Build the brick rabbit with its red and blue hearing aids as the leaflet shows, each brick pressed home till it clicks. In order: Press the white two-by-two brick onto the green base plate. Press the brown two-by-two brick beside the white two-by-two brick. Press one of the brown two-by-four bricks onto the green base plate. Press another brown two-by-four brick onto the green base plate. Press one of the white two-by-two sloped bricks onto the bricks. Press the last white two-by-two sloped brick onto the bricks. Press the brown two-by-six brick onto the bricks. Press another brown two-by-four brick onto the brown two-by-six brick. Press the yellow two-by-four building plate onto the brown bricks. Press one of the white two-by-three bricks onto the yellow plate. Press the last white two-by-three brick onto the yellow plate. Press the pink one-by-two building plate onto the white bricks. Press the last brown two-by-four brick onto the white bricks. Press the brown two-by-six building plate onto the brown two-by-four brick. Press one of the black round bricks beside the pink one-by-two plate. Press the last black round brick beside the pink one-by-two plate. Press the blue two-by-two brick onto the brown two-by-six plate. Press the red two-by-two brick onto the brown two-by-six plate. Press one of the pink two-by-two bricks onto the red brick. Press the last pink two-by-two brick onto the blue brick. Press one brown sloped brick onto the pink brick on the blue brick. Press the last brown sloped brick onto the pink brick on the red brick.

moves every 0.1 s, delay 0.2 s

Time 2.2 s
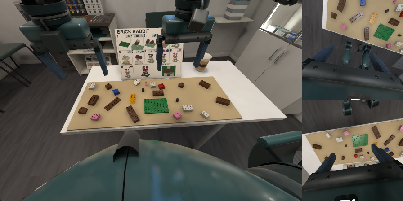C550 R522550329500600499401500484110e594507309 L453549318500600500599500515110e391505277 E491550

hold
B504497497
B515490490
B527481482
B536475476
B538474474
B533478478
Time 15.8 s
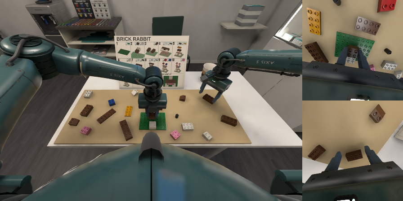C549 R580608354500600498439501579071e614528292 L504611323500600499600500498030e432533315 E500549

R507508503
hold
hold
hold
hold
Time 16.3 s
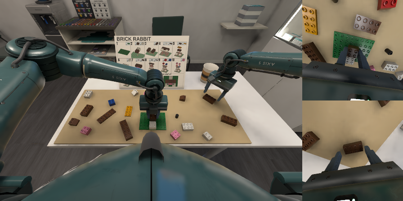C549 R585610356500600499436501577071e615530292 L504612323500600499600500498030e433534315 E500549

hold
R499500500
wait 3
R500505501 L499505497
R500511502500499500500 L498509495
R501511502 L500507496
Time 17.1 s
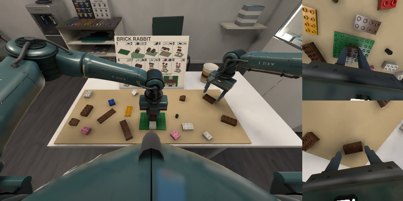C549 R585611356500600499436500577071e614530292 L504612322500600500600500498030e433534315 E500549

R501507501 L503502499
R500503500 L503502498
R500502500500500500460 L501502498
R500501500500500500460 L498502498
R500500500500500500460 L496502500
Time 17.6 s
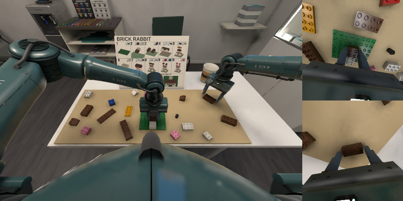C549 R585614356500600499436501577066e614532293 L504614321500600500600500498030e433535315 E500549

R499499500500500500460 L497506501
R500499500500500500490 L500509501
R500500501500500500490 L500511501501500501500
R500501501499500500490 L500511501
L500512501
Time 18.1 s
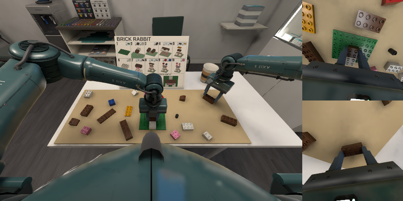C549 R585614357500600499436500577057e614532293 L504615321500600500600500498031e433535316 E500549

R500501501500500500500 L500511501
L500507500
L500502500
hold
hold
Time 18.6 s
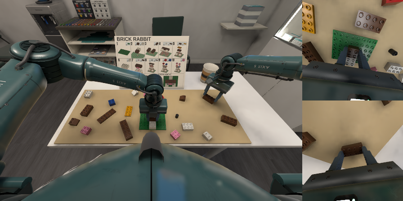C549 R585614357500600499436501577057e614532293 L504615321500600500600500498030e433535315 E500549

L500501500499500500510
L500501500499500500509
hold
hold
hold
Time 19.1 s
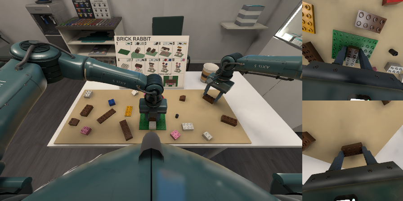C549 R585614357500600499436501577057e614532293 L504615321500600499600500498039e433536315 E500549

R500498500 L501498500
R499494499 L500494501
R496484498500501500500e500489499 L498482501501498500500
R489476495500503500500 L494472501501495500532
R475477488500507500500 L486467502500490500500
R461485483500511500500 L476469504500484500500
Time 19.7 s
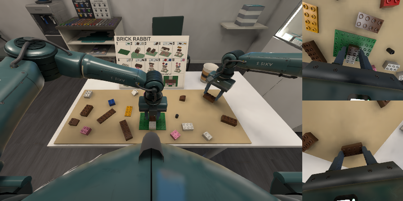C549 R583608356500600499437501578057e614528292 L503609321500600500600500501041e431532315 E500549

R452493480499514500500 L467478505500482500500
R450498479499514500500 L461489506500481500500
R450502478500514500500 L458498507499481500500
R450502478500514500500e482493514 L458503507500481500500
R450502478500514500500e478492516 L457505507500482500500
